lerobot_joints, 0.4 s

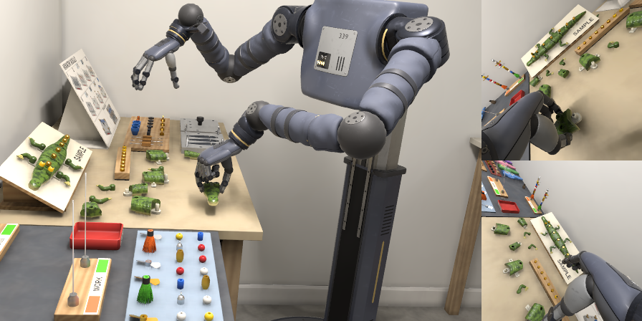R joints -3 57 22 132 57 -91 24, 420 -380 247, 0 0 -100, 100 0 0, 96, tips 15 -12 123, 21 106 124, 4 106 125, -13 107 122, -28 104 102. L joints 58 19 -94 108 23 -70 68, 430 -59 47, 0 0 -100, -86 51 0, 19, tips 15 -23 124, 14 -70 125, 6 -44 63, -10 -41 57, -22 -41 52. Torso joints 794. Base. Camera 1177 1019 527, -58 -76 -29, -81 59 9
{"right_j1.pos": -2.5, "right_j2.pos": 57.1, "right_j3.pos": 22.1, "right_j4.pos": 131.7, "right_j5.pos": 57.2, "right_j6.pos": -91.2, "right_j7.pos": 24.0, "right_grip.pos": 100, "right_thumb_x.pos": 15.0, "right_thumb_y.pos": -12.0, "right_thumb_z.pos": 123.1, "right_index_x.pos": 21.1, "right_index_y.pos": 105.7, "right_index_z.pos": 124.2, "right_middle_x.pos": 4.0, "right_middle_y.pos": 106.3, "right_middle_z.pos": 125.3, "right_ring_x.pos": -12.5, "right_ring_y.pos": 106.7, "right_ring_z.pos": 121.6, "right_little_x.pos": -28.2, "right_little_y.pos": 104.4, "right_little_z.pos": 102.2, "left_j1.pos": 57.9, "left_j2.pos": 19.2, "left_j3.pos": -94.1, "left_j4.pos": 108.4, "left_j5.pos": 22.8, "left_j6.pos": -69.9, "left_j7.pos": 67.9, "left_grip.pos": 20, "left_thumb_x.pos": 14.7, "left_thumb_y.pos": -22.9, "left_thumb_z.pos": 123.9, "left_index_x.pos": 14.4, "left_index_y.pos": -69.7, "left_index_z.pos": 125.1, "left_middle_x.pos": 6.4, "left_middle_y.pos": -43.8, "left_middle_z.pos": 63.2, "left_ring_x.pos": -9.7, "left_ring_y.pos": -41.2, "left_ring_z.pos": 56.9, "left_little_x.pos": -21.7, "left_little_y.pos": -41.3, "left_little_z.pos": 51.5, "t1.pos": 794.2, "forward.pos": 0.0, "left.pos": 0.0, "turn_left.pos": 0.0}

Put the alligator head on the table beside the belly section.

{"right_j1.pos": -2.5, "right_j2.pos": 57.1, "right_j3.pos": 22.1, "right_j4.pos": 131.9, "right_j5.pos": 57.1, "right_j6.pos": -91.3, "right_j7.pos": 24.2, "right_grip.pos": 100, "right_thumb_x.pos": 14.9, "right_thumb_y.pos": -12.0, "right_thumb_z.pos": 123.1, "right_index_x.pos": 21.1, "right_index_y.pos": 105.6, "right_index_z.pos": 124.2, "right_middle_x.pos": 3.9, "right_middle_y.pos": 106.3, "right_middle_z.pos": 125.3, "right_ring_x.pos": -12.6, "right_ring_y.pos": 106.7, "right_ring_z.pos": 121.6, "right_little_x.pos": -28.2, "right_little_y.pos": 104.3, "right_little_z.pos": 102.2, "left_j1.pos": 61.4, "left_j2.pos": 7.5, "left_j3.pos": -92.5, "left_j4.pos": 88.9, "left_j5.pos": 30.3, "left_j6.pos": -62.2, "left_j7.pos": 59.9, "left_grip.pos": 4, "left_thumb_x.pos": 17.4, "left_thumb_y.pos": -49.8, "left_thumb_z.pos": 115.1, "left_index_x.pos": 19.5, "left_index_y.pos": -41.5, "left_index_z.pos": 116.0, "left_middle_x.pos": 6.3, "left_middle_y.pos": -44.6, "left_middle_z.pos": 62.5, "left_ring_x.pos": -10.2, "left_ring_y.pos": -43.7, "left_ring_z.pos": 55.5, "left_little_x.pos": -21.4, "left_little_y.pos": -41.2, "left_little_z.pos": 51.4, "t1.pos": 794.6, "forward.pos": 0.0, "left.pos": 0.0, "turn_left.pos": 0.0}
